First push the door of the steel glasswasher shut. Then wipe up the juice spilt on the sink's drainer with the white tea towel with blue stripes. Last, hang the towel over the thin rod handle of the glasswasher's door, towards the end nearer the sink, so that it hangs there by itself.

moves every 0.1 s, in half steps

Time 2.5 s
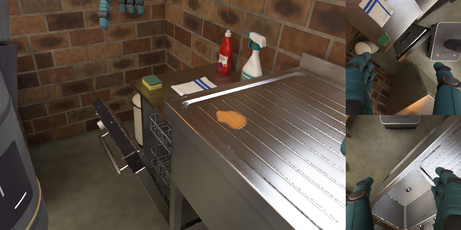C533 R567560299500600499529501596202t500381732i537616735m500616735r463616735e471421272 L455561522500600500470500405202t500620732i537383734m500383734r463383734e431394447

R496496498 L497496497t500499500i500501500m500501500r500501500
L493510493501504499500t500494500i500506500m500506500r500506500
L484534482501508499500t500488500i500512500m500512500r500512500
R499498499 L471562469503514497500t500489500i500512500m500512500r500512500
L463584461504518496500t500491500i500511500m500511500r500511500
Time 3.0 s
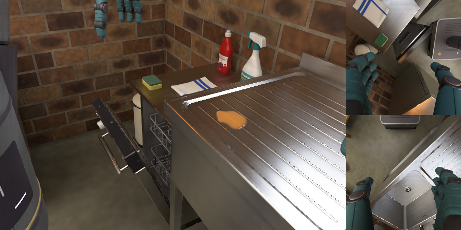C533 R567560299500600499529501596202t500381732i537616735m500616735r463616735e471421272 L451571519501600501463502407183t500608732i537396735m500397735r463397735e432396450

L458594455506520495500t500493500i500511500m500511500r500511500
L456598453506522495500t500494500i500511500m500511500r500511500
L458588458506520497500t500494500i500511500m500511500r500511500
L464574462504516496500t500493500i500511500m500511500r500511500
L470562468503512497500t500492500i500511500m500511500r500511500
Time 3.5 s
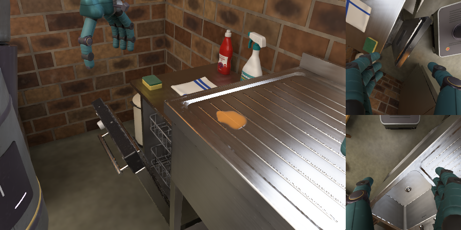C533 R567560299500600499529501596202t500381732i537616735m500616735r463616735e471421272 L442594509505600505448507415156t500598733i537414735m500414735r463414735e431403461

L470558471503512497500t500491499i500511500m500511500r500511500
L474556472503512497500t500491499i500512500m500512500r500512500
L474554472503512497500t500490499i500512500m500512500r500512500
L475552474503512497500t500490500i500512500m500512500r500512500
L473558471503512494500t500489500i500510500m500510500r500510500
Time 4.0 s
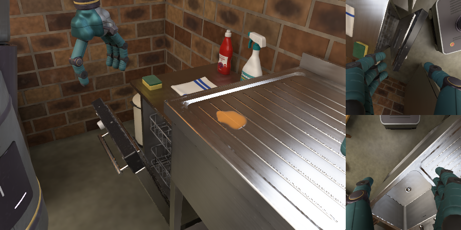C533 R567560299499600499529501596202t500381732i537616735m500616735r463616735e471421272 L436610502507600507438510422124t500584732i537432735m500432735r463432735e421413474

L471564469503514494500t500489500i500505500m500505500r500505500
L469572466503516494500t500488500i500504500m500504500r500504500e417574564
L465584459504518493500t500489500i500502500m500502500r500502500e414590567
L462592456507520493500t500490500e406606566
L459598453507520493500t500495500i500504500m500504500r500504500e406620563
